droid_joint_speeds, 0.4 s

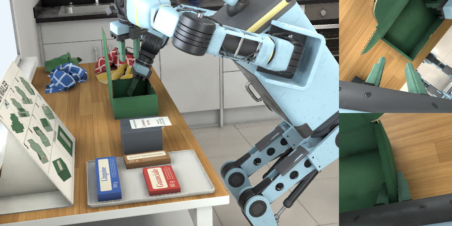R joints 141 53 -113 128 61 -69 83, 521 -223 22, 48 1 -88, -1 -100 -1, 10. L joints 145 24 -83 88 111 -91 3, 534 47 223, 3 -25 -97, -91 -42 8, 40. Torso joints 256. Base. Camera 668 1635 570, -15 -93 -33, -98 18 -5

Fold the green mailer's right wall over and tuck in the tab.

[0.01, 0.00, 0.00, 0.00, 0.01, -0.01, -0.01, 0.94, -0.04, -0.44, 0.20, -0.96, -0.03, -0.16, -1.41, 0.63, -0.001, 0.000, 0.000, 0.000]
